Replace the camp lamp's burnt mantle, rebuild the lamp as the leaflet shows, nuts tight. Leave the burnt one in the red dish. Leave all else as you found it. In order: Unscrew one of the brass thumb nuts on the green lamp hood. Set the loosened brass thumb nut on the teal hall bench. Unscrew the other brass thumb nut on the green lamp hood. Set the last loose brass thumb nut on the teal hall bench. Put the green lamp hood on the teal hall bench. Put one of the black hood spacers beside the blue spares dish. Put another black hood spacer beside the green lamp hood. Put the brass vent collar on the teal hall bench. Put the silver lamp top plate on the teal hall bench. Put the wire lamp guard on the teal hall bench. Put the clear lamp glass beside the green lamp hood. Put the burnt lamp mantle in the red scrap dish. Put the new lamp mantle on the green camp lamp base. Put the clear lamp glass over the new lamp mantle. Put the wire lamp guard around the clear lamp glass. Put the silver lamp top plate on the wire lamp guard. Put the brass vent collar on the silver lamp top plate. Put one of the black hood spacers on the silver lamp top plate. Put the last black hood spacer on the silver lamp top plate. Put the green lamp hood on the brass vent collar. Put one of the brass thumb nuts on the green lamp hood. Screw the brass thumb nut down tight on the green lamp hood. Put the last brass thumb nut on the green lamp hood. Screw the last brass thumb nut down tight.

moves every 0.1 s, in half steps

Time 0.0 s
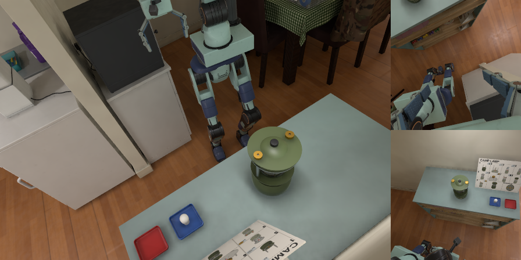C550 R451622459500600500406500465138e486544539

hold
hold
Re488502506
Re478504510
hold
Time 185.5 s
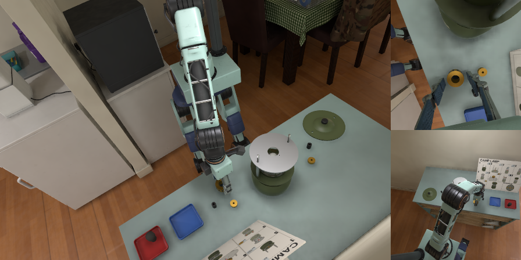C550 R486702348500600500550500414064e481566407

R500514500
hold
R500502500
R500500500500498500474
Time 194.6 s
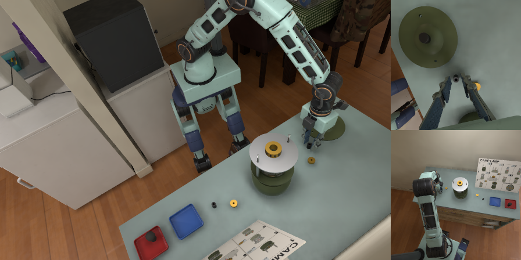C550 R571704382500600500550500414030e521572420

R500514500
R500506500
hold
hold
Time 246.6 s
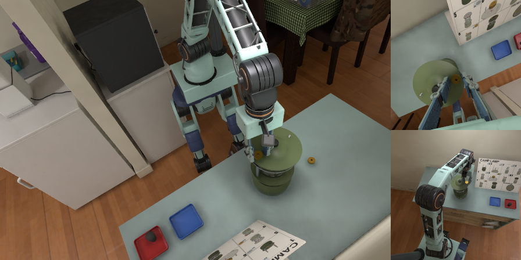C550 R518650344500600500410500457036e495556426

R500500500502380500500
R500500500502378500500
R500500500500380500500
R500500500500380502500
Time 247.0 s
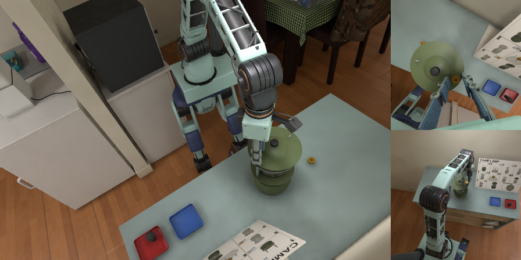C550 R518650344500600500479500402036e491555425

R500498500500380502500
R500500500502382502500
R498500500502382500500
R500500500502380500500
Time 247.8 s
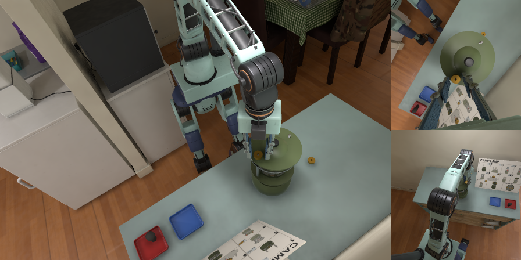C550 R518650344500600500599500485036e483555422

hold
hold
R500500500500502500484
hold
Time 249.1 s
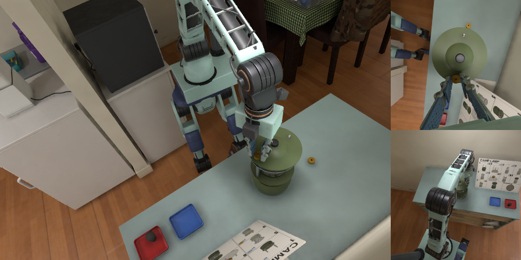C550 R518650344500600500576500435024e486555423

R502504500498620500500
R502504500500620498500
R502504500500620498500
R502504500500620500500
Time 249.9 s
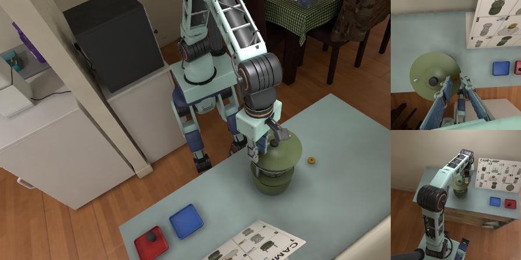C550 R518650344500600499419500441024e494555426

R500504500500618500500
R500504500500620498500
R500504500500620498500e526506506
R502504500500620500500
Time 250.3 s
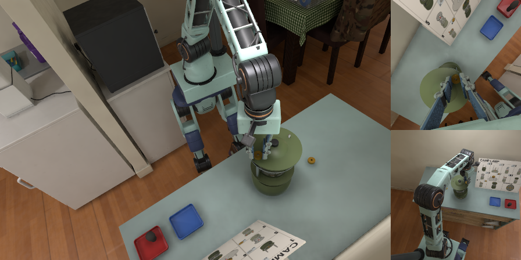C550 R518650344500600500404500526023e498556427

R502504500500620500500
R500504500498618500500
R500504500498620500500
R500504500500620500500
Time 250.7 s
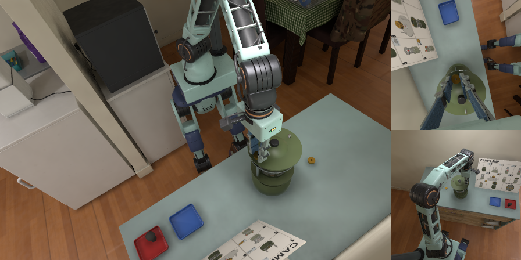C550 R518650344500600500461500592023e503557428

R500502500500618498500
R500502500498620500500
R500502500498618500500
R500502500500612500513e534514506
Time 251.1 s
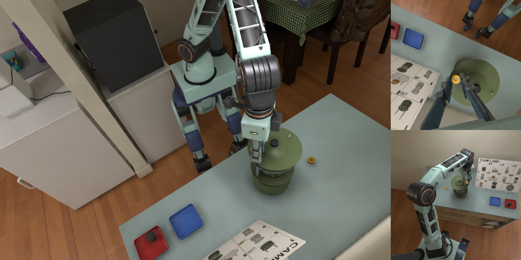C550 R518650344500600500537500593023e508559429

R500502500500570500500
R500502500500526500500
hold
R500500502500492500500
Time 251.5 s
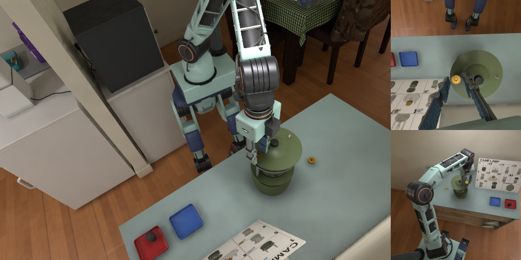C550 R517650344500600500572500569036e512561430

R502498500500450502500
R500498500500404502500
R498498500500384500500
R500500500500382500500
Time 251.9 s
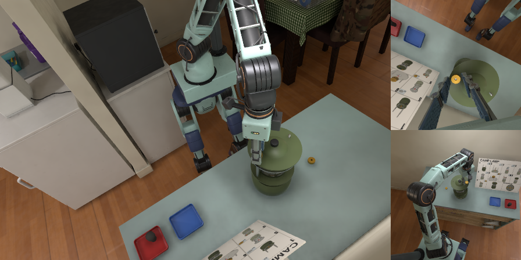C550 R518650344500600500522500598036e507559429

R500500500500380500500
R500500500500380502500
R500500500500380502500
R500500500502382500500
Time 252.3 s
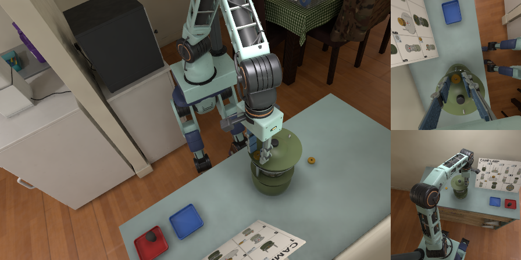C550 R518650344500600500437500578036e501557428

R500500500502380500500
R500500498500380500500
R500500500500380502500
R500500500502380502500
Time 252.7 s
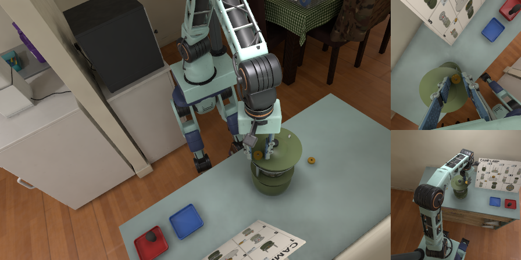C550 R518650344500600500401500511036e496556427

R502500500502380500500
R500500500500382500500
R500500500500380500500e488498498
R500500500502380502500
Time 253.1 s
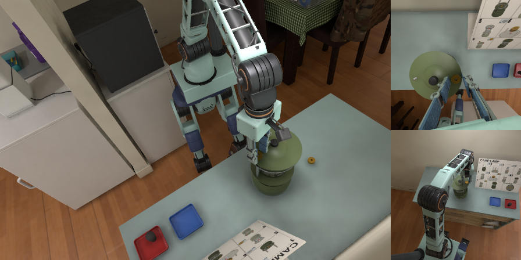C550 R518650344500600500438500422036e493555425

R500500500502380502500
R498500500500380500500
R500498500500380500500
R500498500500380502500
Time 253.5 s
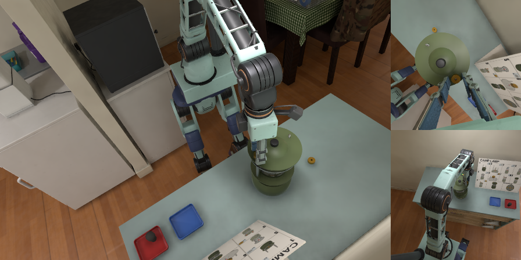C550 R518650344500600500523500403036e489555424

R500500500500380502500
R500500500502380500500
R500500500502382500500
R500500500500388502500
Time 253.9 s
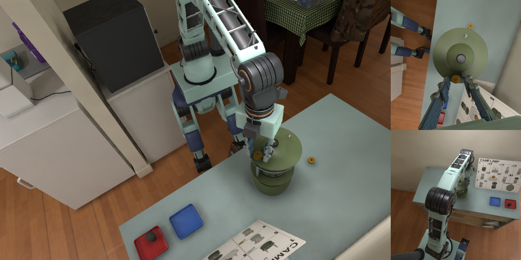C550 R518650344500600500585500447036e485555422

R500500500500430500500
R500500500500476500500
hold
hold
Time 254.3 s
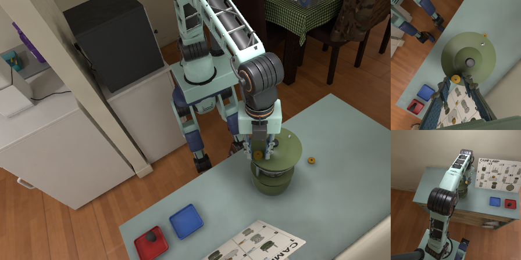C550 R518650344500600500599500487036e483555422

R500498500500500500484
hold
R500500500
hold
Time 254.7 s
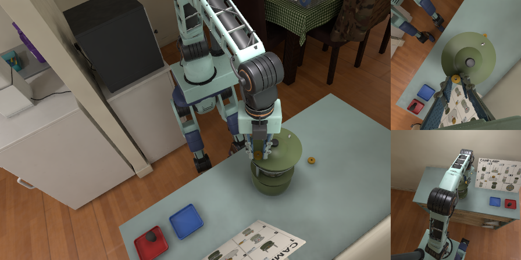C550 R518649344500600500599500487025e483555422

hold
hold
R500500500500510500494
R500502500500550500500
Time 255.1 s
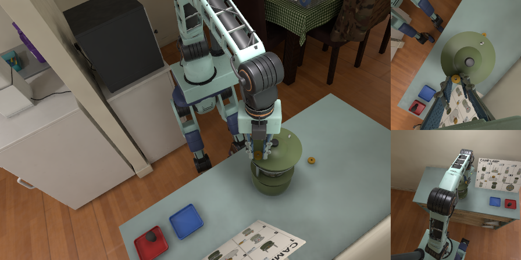C550 R518649344500600500598500480024e484555422

R500502500500594498500
R502504500498614498500
R502504500498620500500
R502504500500620500500
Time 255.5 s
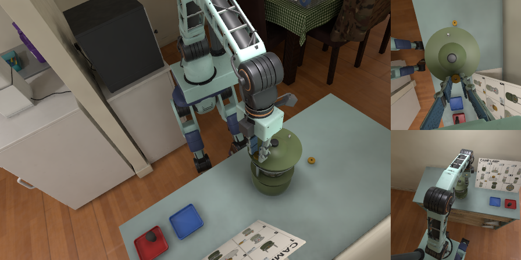C550 R518650344499600500550500413024e487555423

R502504500500620498500
R502504500498622498500
R502504500498620500500e526502510
R502504500500618500500
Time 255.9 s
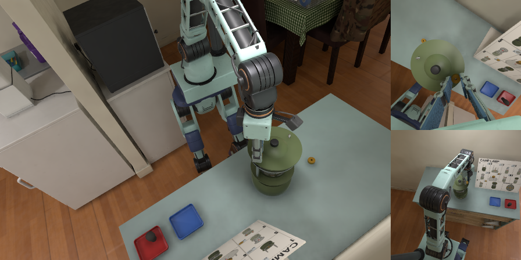C550 R518650344500600500463500407024e491555425

R502504500500620498500
R502504500498620498500
R502504500498620500500
R502504500500620500500
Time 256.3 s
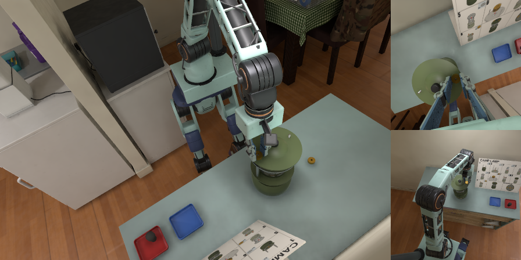C550 R518650344500600500404500471024e495556426

R502504498500620498500
R500504500500620498500
R500504500498620498500
R500504500498622500500
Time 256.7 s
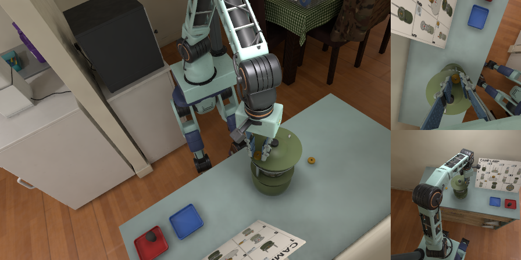C550 R518650344500600500417500557024e499556427

R500504500500620500500e532508506
R500504500500620498500
R500504500500620500500
R500504500500622500500
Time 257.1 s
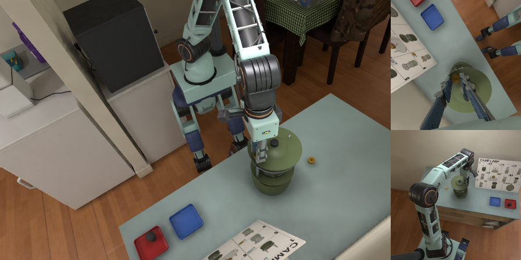C550 R518650344500600500492500600024e505558428

R500504500500622500500
R500504500500620500500
R500504502500612500512
R500502502500570500500
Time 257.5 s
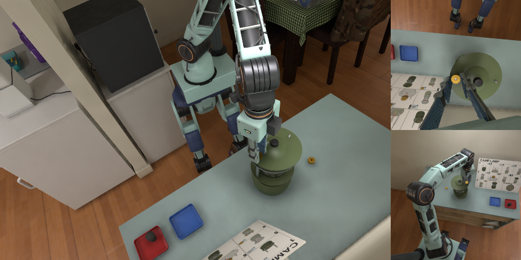C550 R518650344500600500568499573029e510560430

R500502502500526502500
hold
R500502500500492500500
R500500500500450500500
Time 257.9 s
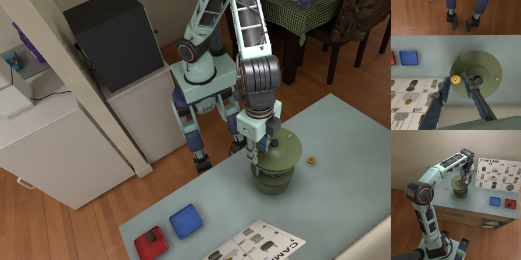C550 R518650344500600500567500574036e511560430

R500498500500404500500
R500498500500384500500
R498498498500382500500
R500500498500382502500
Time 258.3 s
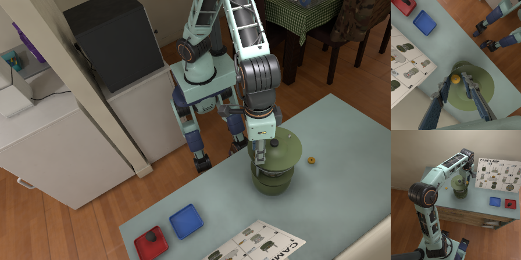C550 R518650344500600500488500599036e505558429

R500500500500382502500
R500500500500380500500
R498500500502378500500e482496494
R500500500502380502500
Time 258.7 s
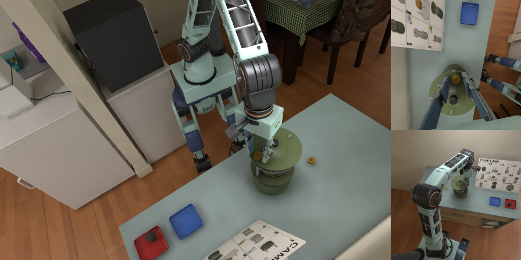C550 R518650344500600500415500552036e500556428

R502500500500380502500
R500500500500380500500
R500500500502382500500
R500500500502382500500
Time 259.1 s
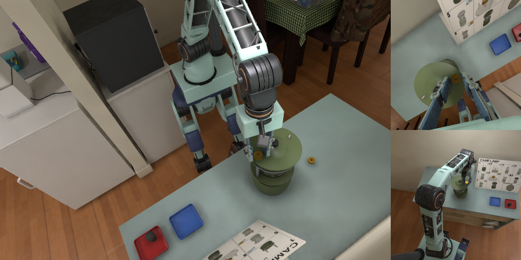C550 R518650344500600500406500466036e496556426

R500500500500380502500
R500500500500382502500
R502500500502382500500
R500500500502380500500
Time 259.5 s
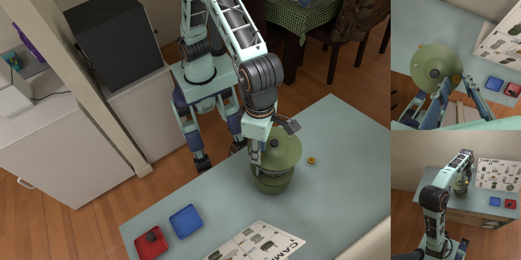C550 R518650344500600500468500405036e491555425

R498500500500382500500
R500498500500382502500
R500500500500380502500
R500500500502382500500
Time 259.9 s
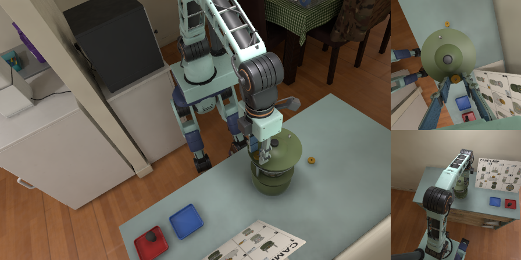C550 R518650344500600500553500415036e487555424

R500500500502382500500
R500500500500380502500
R500500500500388502484e490500498
R500498500500432500500
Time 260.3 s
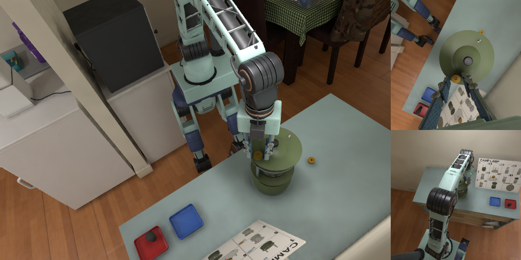C550 R518650344500600500598500483031e484555422

R502500500500476500500
R500500500500496500500
R500500500500508500500
R500502500500550498500
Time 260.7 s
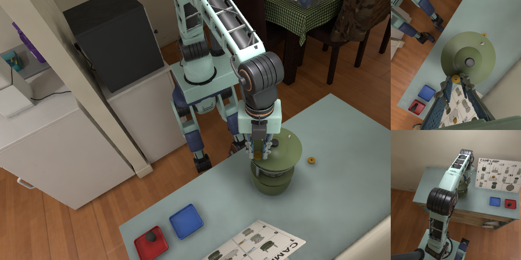C550 R518649344500600500598500481024e484555422

R500502500500596498495
R502502500500618500500
R502502500500622500500
R500502500498622498493
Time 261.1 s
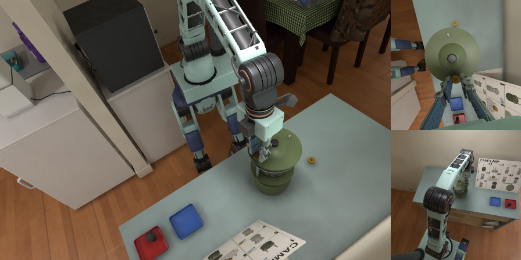C550 R518650344500600500550500414023e487555423

R500502500498620498500
R500502500500622500500
R500502500500622500500
R500502500500622500500
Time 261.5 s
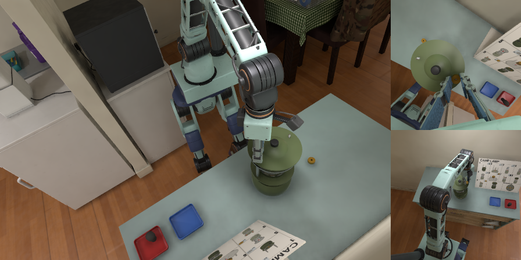C550 R518650344500600500464500407023e491555425

R500502500500622498500e524502508
R500502500498622498500
R500500500498622500500
R500500500500620500500
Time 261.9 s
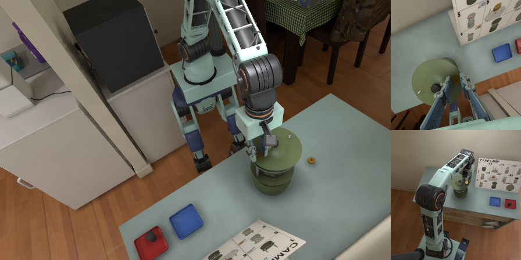C550 R518650344500600500404500471024e495556426

R502500500500620500500
R502500502500620498500
R502500502498620498500
R502500500498622498500
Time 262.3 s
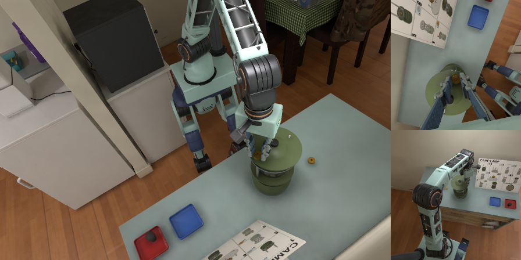C550 R517650344500600500417500556024e499556427

R502500498500622500500
R502500498500622500500
R502500498498620500500e530508508
R502500498498622498500
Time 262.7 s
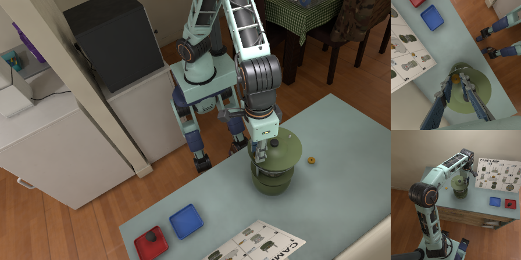C550 R518650344500600500492500600025e505558428

R502500498498622498500
R498500498500622500500
R498500500500612500500
R500500500500570500500
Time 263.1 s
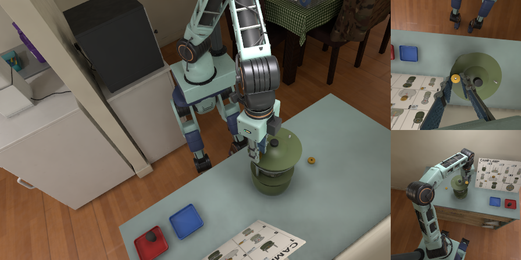C550 R518650344500600501568499573025e510560429

R500500500498526502500
R500500500
R500500500500500500500
hold
hold
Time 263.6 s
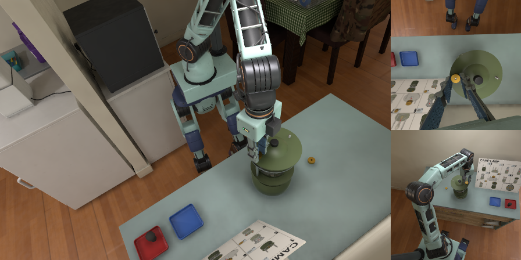C550 R518650344500600500572500570024e511560430

R500500500500500500512
hold
hold
hold
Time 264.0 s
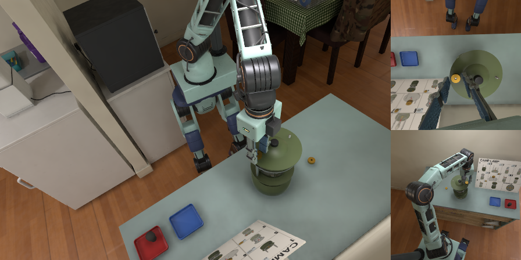C550 R518650344500600500572500570037e511560430

R500498500
R500486500
R498472500
R500466502500494500500
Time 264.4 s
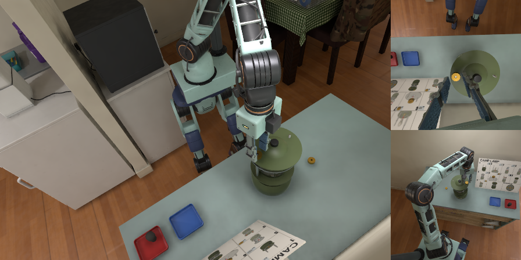C550 R518646344500600500571500570037e510560430

R504468502500484500500
R512478504500464500500
R518484506502444500500
R530482512502420500500
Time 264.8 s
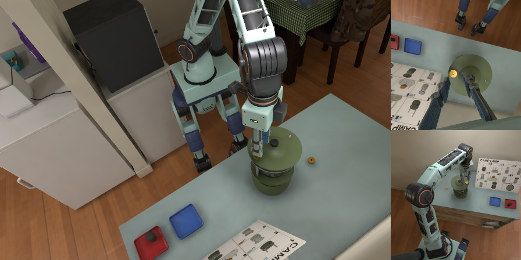C550 R520641345500600500545500589037e508558431

R546482518500402500500
R562484526500392500500
R572488528500390502500e504496512
R580498530500386502500e508500512
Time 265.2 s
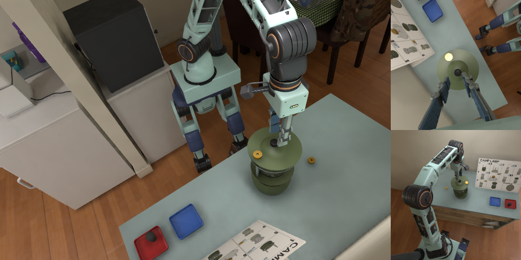C550 R534638351499600500466500594037e507556434

R584508535502388500500e510502508
R586522537502388500500
R586538535500390500500
R582556532500390500500
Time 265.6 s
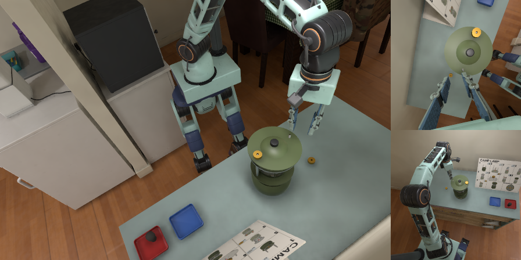C550 R553644359500600500407500538037e509557435

R576572530502392500500
R564586524502400500500
R550594520500408500500
R536600514500418498500
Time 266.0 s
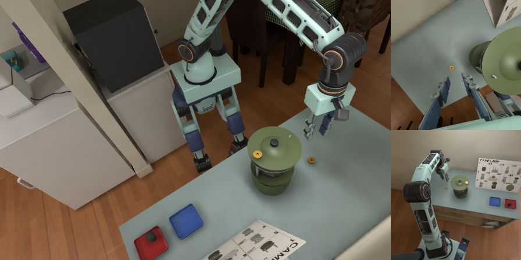C550 R565663365499600500406499466037e515562431

R528606510500426498500
R518608506500442500500
R512606506500458500500
R506600502500478498500
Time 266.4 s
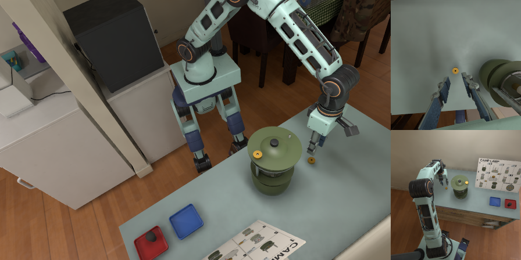C550 R569687366499600500426500432037e520569424

R500588500
R498560500
R500536500
R500516500
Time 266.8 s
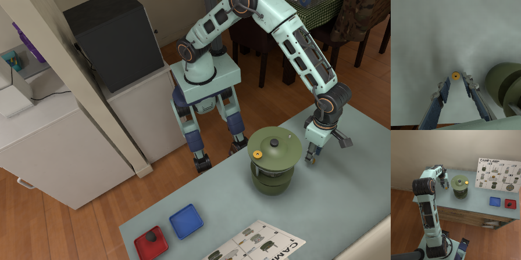C550 R569698366500600500427500432037e523575420

hold
hold
hold
R500508500
